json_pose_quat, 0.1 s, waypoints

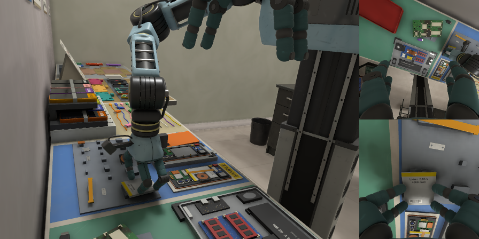R 414 -202 16, 0 0 -100, -24 -97 0, 42, tips 19 -29 114, 19 29 114, -19 29 114, -19 -29 114. L 449 22 350, 0 0 -100, 0 -100 0, 112, tips 19 66 131, 19 -66 131, -19 -66 131, -19 66 131. Base. Camera 726 201 356, -68 -66 -32, -71 70 7
{"right": {"position": [0.414, -0.202, 0.016], "rotation": [0.001, 0.993, -0.122, -0.002], "gripper": 0.042, "thumb": [0.019, -0.029, 0.114], "index": [0.019, 0.029, 0.114], "middle": [-0.019, 0.029, 0.114], "ring": [-0.019, -0.029, 0.114]}, "left": {"position": [0.449, 0.022, 0.350], "rotation": [0.001, -1.000, 0.000, 0.000], "gripper": 0.112, "thumb": [0.019, 0.066, 0.131], "index": [0.019, -0.066, 0.131], "middle": [-0.019, -0.066, 0.131], "ring": [-0.019, 0.066, 0.131]}, "base": [0.000, 0.000, 0.000]}

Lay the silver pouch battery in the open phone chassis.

{"right": {"position": [0.405, -0.204, 0.033], "rotation": [-0.001, 0.993, -0.122, -0.004], "gripper": 0.027, "thumb": [0.019, -0.024, 0.112], "index": [0.019, 0.021, 0.111], "middle": [-0.019, 0.021, 0.111], "ring": [-0.019, -0.021, 0.111]}, "base": [0.001, 0.000, 0.000]}
